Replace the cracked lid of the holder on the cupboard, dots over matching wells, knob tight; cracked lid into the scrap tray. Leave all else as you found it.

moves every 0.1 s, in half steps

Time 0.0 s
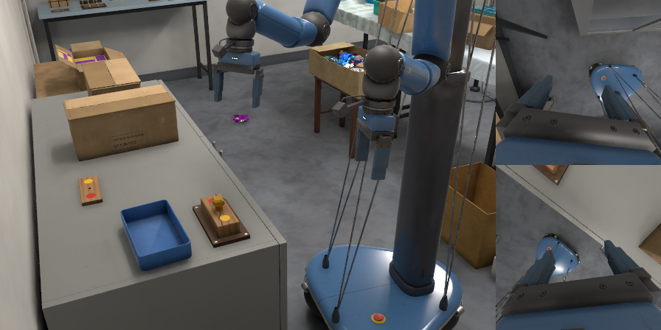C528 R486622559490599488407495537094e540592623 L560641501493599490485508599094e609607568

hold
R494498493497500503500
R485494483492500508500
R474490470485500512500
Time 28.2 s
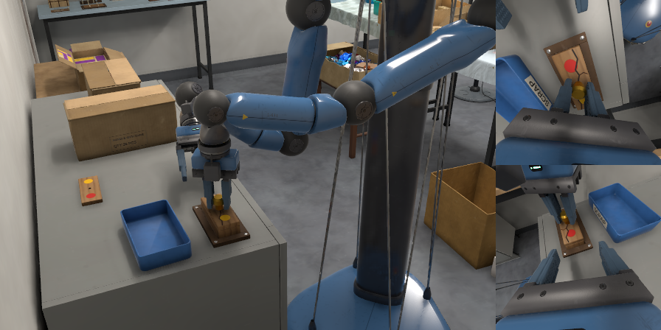C528 R465652518517557420402501480075e522659582 L476657493500600500600500496027e552607516

L500500500500390500500
L500500500500390500500
L500500500500390500500
L502500500500390500500
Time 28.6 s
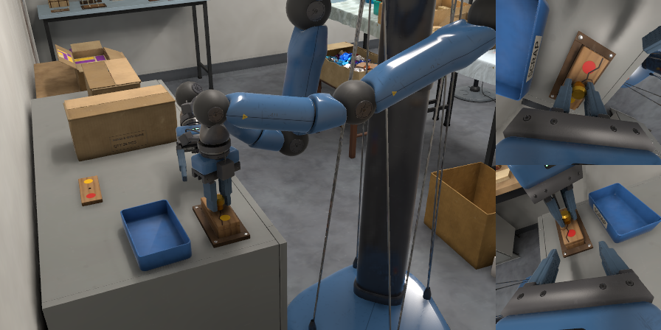C528 R465652518516557420402501480075e522659582 L476657493500600500570500571027e552607516

L502500500500390500500
L502500500500390500500
L502500500500396500500
L500500500500436500500
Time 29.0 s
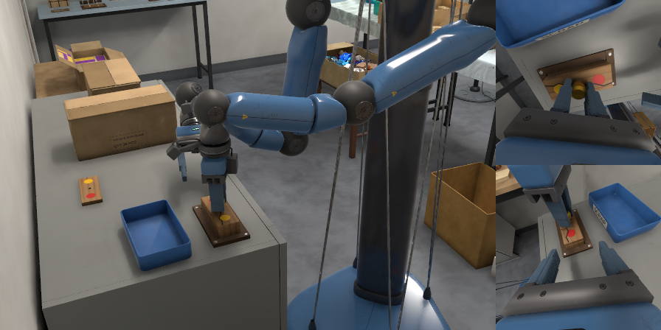C528 R465652518516557420402501480075e522659582 L476657493500600500501500600027e552607516

L500500500500478500500
L500500500500496500500
hold
L502500500500500500510
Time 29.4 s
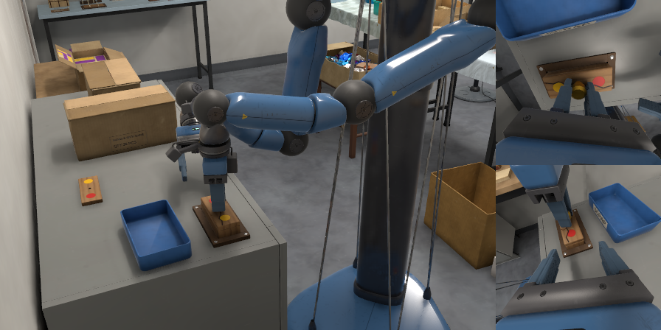C528 R465652518516557420402501480075e522659582 L476657493500600500497500600027e552607516

L502500500500502500508
hold
L500500500500502500500
L500500500500510500500
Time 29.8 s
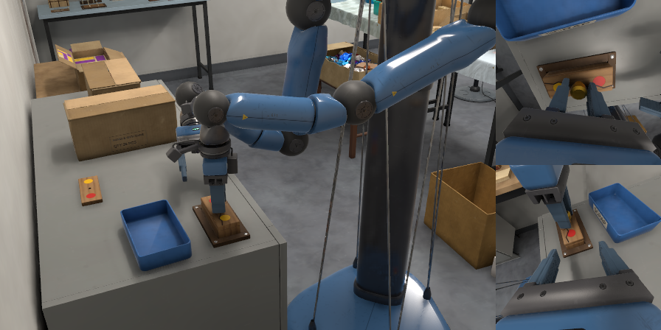C528 R465652518517557420402501480075e522659582 L476657493500600500498500600035e552607516

L500498500500548500500
L500498500500588500500
L500498500500606500500
L500500500500608500500
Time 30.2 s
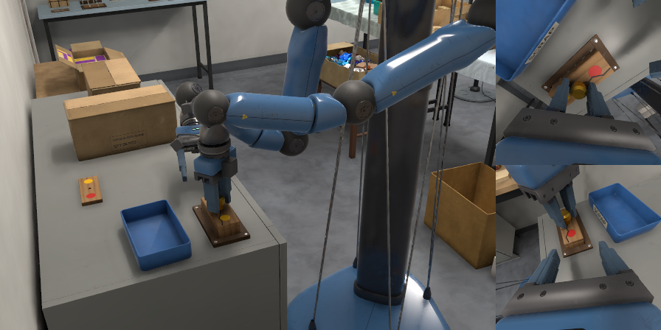C528 R465652518517557420402501480075e522659582 L476657493500600500560500580035e552607516

L500500500500608500500
L500500502500610500500
L500498502500610500500
L500500500500610500500
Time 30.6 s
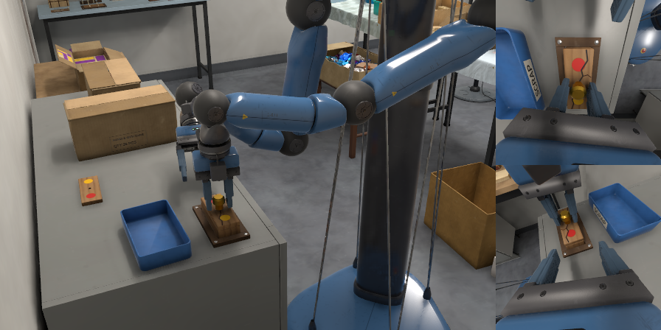C528 R465652518516557420402501480075e522659582 L476657493500600500599500510035e552607516

L500500500500608500500
L502498500500608500500
L502498500500610500500
L500500500500610500500
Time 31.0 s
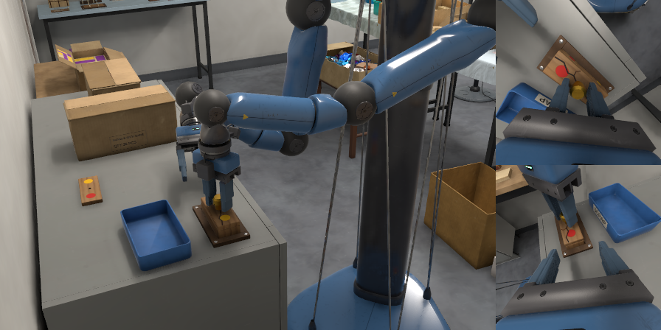C528 R465652518516557420402501480075e522659582 L476657493500600500575500433035e553607516

L500500500500608500500
L500500500500608500500
L500500500500610500500
L500498500498610500500
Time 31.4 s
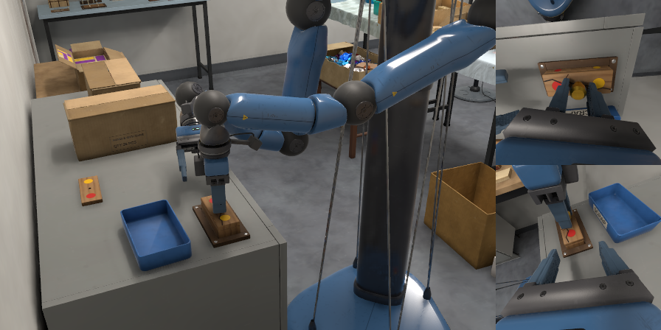C528 R465652518516557420402501480075e522659582 L476657493500600500502500400035e552607516

L500498500498610500500
L500500502500610498500
L500500502500610498500
L500500500500610500500
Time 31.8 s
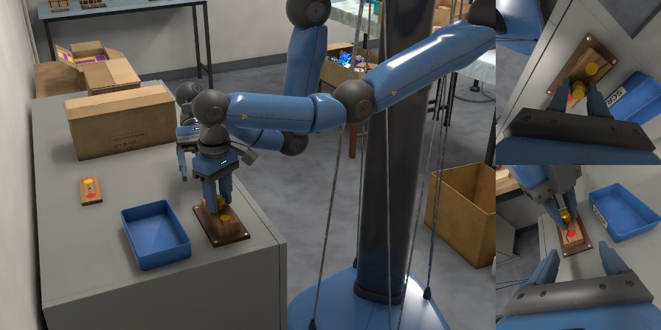C528 R465652518516557420402501480075e522659582 L476657493500600500427500432035e552607516

L502500500500608500500
L502498500500608500500
L500498500500610500500
L500500500500610500500
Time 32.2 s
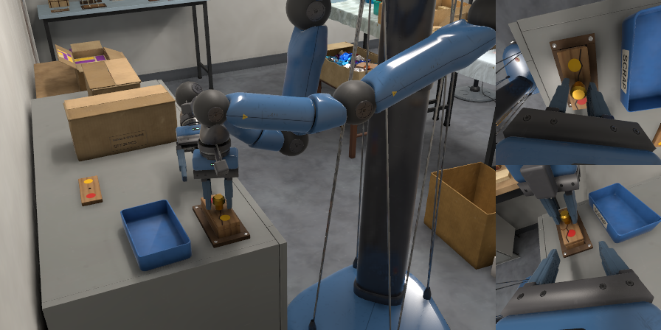C528 R465652518516557420402501480075e522659582 L476657493500600500400500497035e552607516

L500500500500608500500
L500500500500602500480
L500498500500566500500
L500500500500518500500
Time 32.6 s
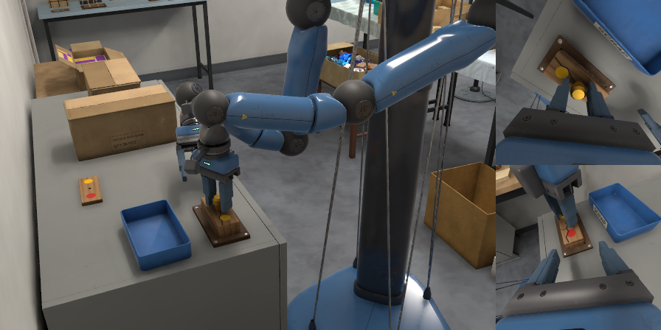C528 R465652518516557420402501480075e522659582 L476657493500600500422500562029e552607516

L500500500500458500500
L502500500500412500500
L500500500500394500500
L500500500500390500500
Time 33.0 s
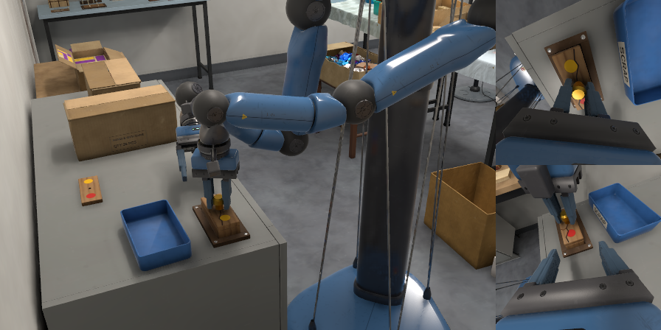C528 R465652518516557420402501480075e522659582 L476657493500600500401500514027e552606516

L500500500500390500500
L500500500500390500500
L500500500500390500500
L500500500500390500500
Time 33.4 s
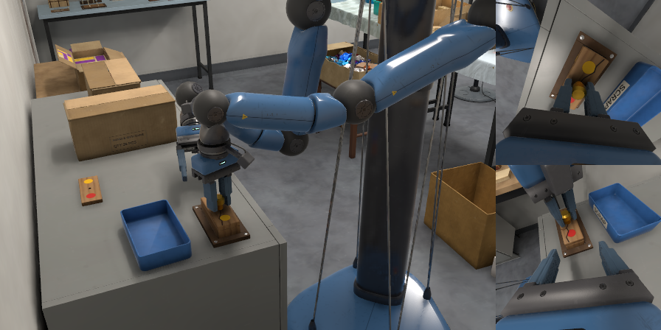C528 R465652518516557420402501480075e522659582 L476657493500600500423500436027e552606516

L500500500500390500500
L500500500500390500500
L500500500500390500500
L500500500500390500500
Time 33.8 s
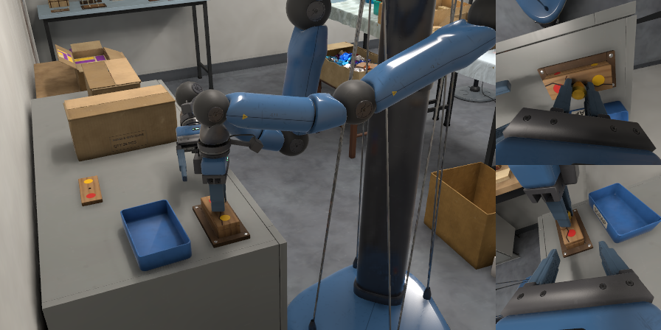C528 R465652518516557420402501480075e522659582 L476657493500600500506500400027e552607516

L500500500500390500500
L500500500500390500500
L500500500500390500500
L500500500500388500500
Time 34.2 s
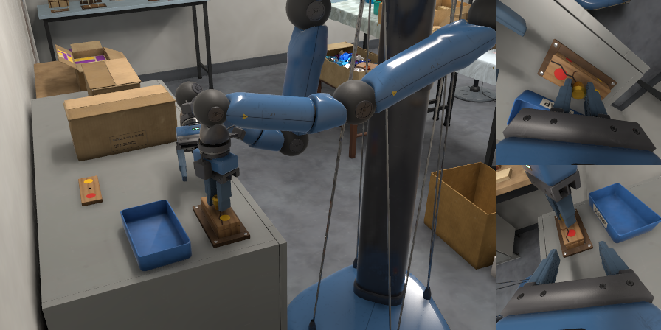C528 R465652518516557420402501480075e522659582 L476657493500600500571500430027e552607516

L500500500500388500500
L500500500500390500500
L502500500500390500500
L502500500500390500500
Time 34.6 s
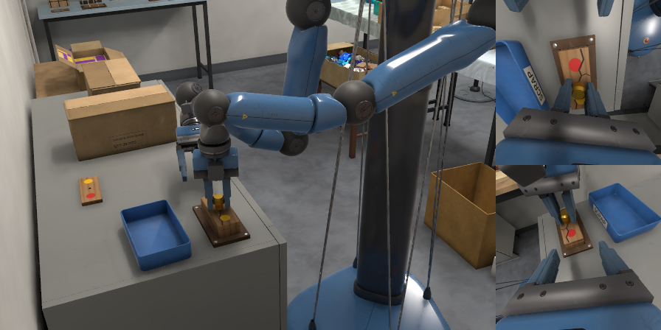C528 R465652518516557420402501480075e522659582 L476657493500600500600500506027e552607516

L502500500500390500500
L502500500500390500500
L502500500500390500500
L502500500500390500500
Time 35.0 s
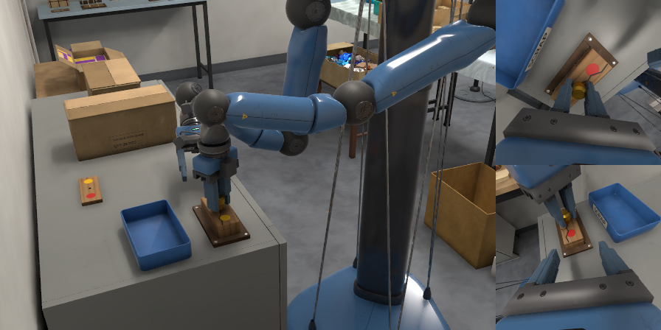C528 R465652518516557420402501480075e522659582 L476657493500600500554500584027e552607516

L502500500500390500500
L502500500500396500500
L502500500500436500500
L502500500500478500500
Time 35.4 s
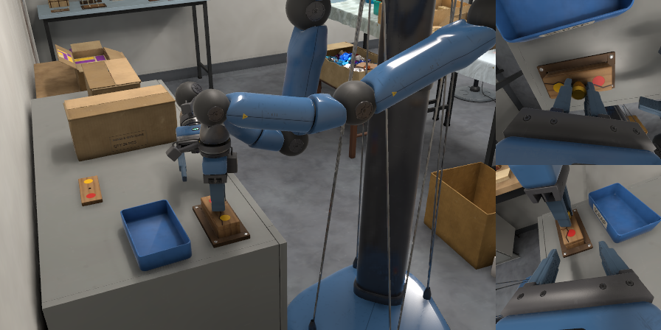C528 R465652518517557420402501480075e522659582 L476657493500600500498500600027e552607516

hold
hold
L502500500500502500510
L502500500500502500508
L502500500500502500500
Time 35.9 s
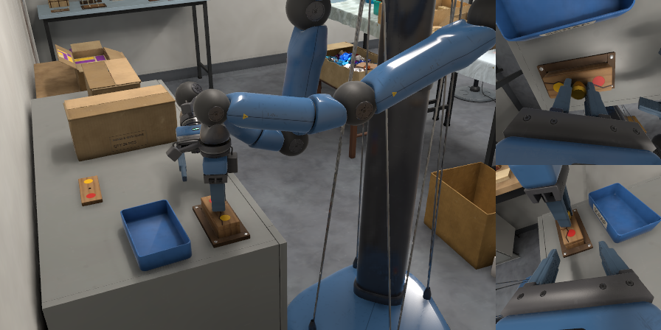C528 R465652518517557420402501480075e522659582 L476657493500600500498500600028e553607516

L500500500500510500500
L498498500500548500500
L498498500500588500500
L500498502500606500500
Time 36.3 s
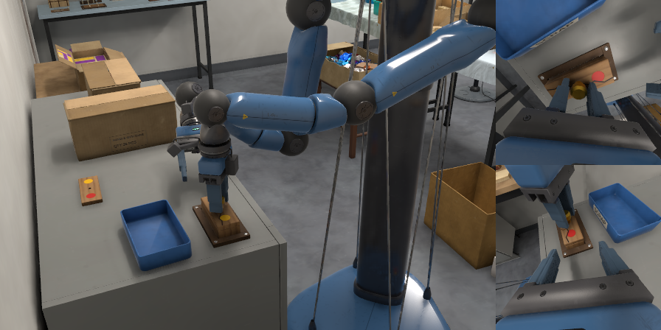C528 R465652518517557420402501480075e522659582 L476657493500600500532500595035e552607516

L500500500500608500500
L500500500500608500500
L500498500500610500500
L500498500500610500500
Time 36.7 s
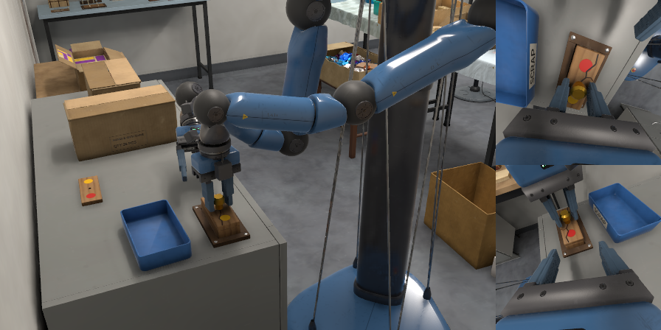C528 R465652518516557420402501480075e522659582 L476657493500600500592500540035e552607516

L500500500500608500500
L502500500500608500500
L502500500500610500500
L500500500500610500500
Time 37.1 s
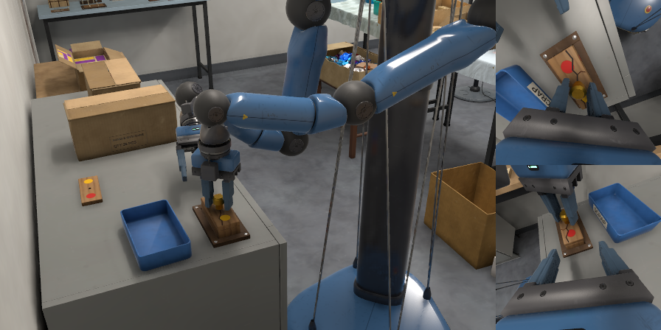C528 R465652518516557420402501480075e522659582 L476657493500600500591500460035e552607516

L500498502500608500500
L500498502498608500500
L500500500498610500500
L500500500500610498500
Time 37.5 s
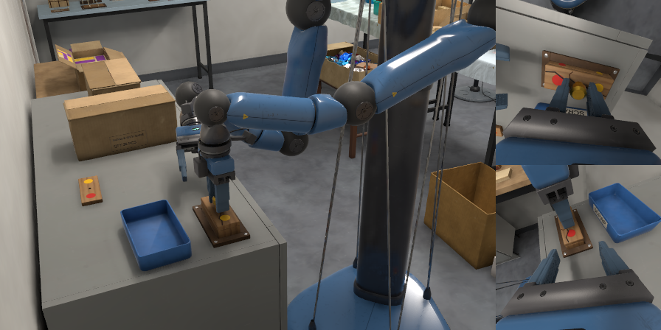C528 R465652518517557420402501480075e522659582 L476657493499600500532500405035e553607516

L500498500500608498500
L500498500500608500500
L502500500500610500500
L502500500500610500500
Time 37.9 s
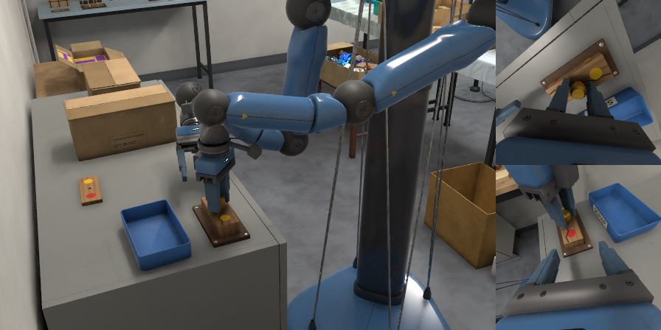C528 R465652518517557420402501480075e522659582 L476657493500600500452500412035e552607516

L500500500500610500500
L500500500500610500500
L500500500500602500480
L500500500500564500500
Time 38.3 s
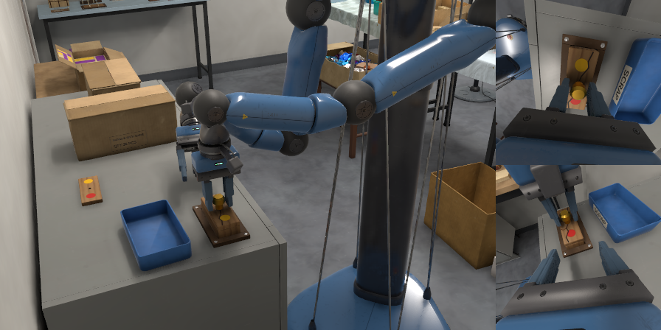C528 R465652518516557420402501480075e522659582 L476657493500600500403500474035e552607516

L500498500500518500500
L500498502500460500500
L500498502500412500500
L500500500500394500500
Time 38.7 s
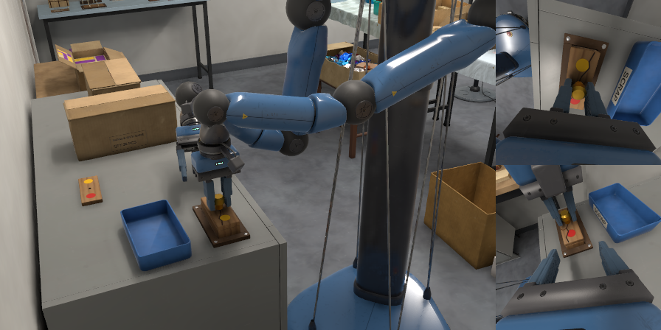C528 R465652518516557420402501480075e522659582 L476657493500600500412500453027e552607516

L500500500500390500500
L500500500500390500500
L500500500500390500500
L500500500500390500500
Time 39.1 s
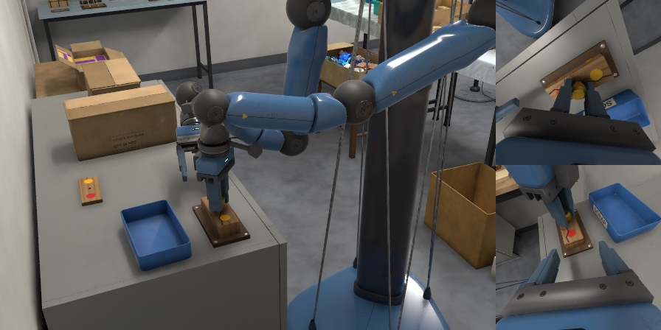C528 R465652518516557420402501480075e522659582 L476657493500600500476500403027e552607516

L500500500500390500500
L500500500500390500500
L500500500500390500500
L500500500500388500500
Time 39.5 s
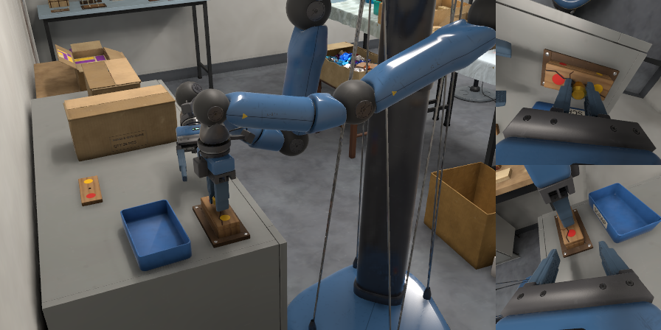C528 R465652518516557420402501480075e522659582 L476657493500600500555500417027e552607516

L500500500500388500500
L500500500500390500500
L500500500500390500500
L502500500500390500500
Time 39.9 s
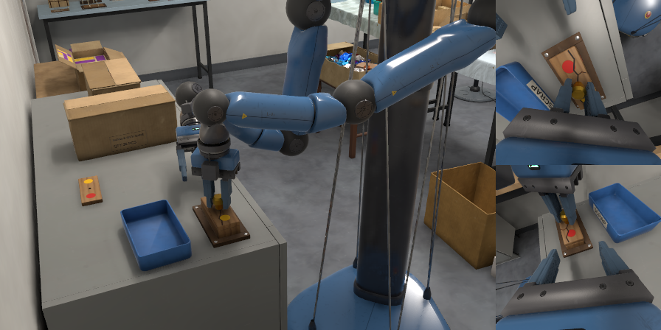C528 R465652518516557420402501480075e522659582 L476657493500600500599500485027e552607516

L502500500500390500500
L502500500500390500500
L502500500500390500500
L502500500500390500500
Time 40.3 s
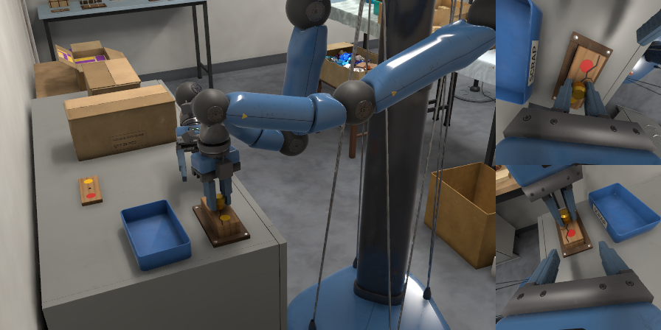C528 R465652518517557420402501480075e522659582 L476657493500600500583500555027e552607516

L500500500500390500500
L500500500500390500500
L502498500500398500500
L502494500500436500500
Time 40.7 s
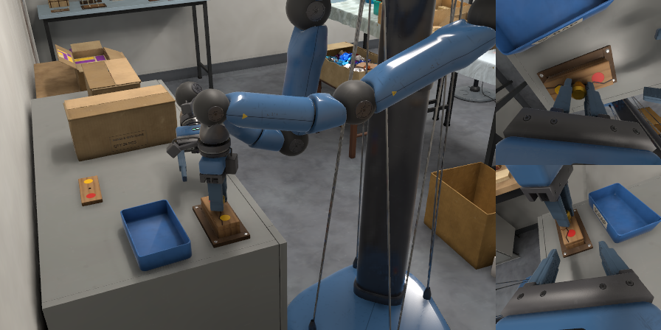C528 R465652518517557420402501480075e522659582 L476657493500600500507500600027e552607516

L500490500
L500490500500496500500
hold
hold
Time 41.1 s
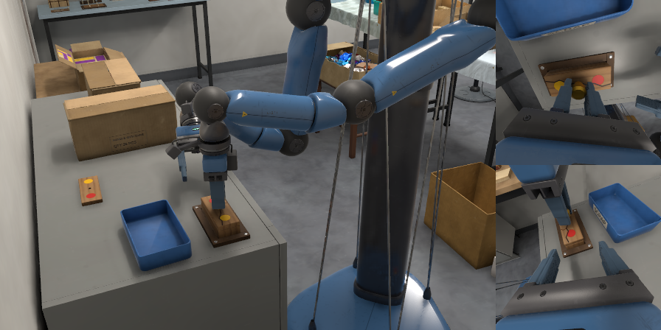C528 R465652518517557420402501480075e522659582 L476655493500600500497500600027e552606516

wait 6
L502498500
hold
L500498500
hold
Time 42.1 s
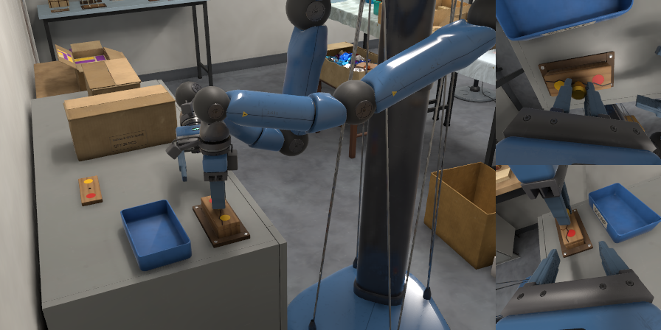C528 R465652518516557420402501480075e522659582 L476655493500600500497500600027e552607516

hold
R506500484500496502500 L500480500498500500500
R513502468502492501500 L499466496497500505500
R521504451504488501500 L489476480494498518500
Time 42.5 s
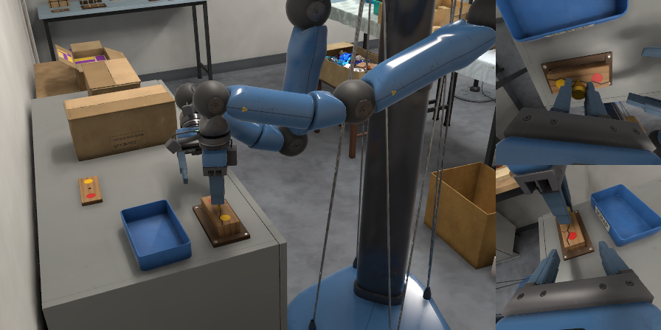C528 R467652515519558421403500477075e522659581 L476651493498600499497501600027e552607516

R526506440507484502500 L480494464491496531500
R529506435507484502500 L478504452486496543500
R528506441505488503491 L480506447483496548500
R524512455502492501500 L495504448481494548500
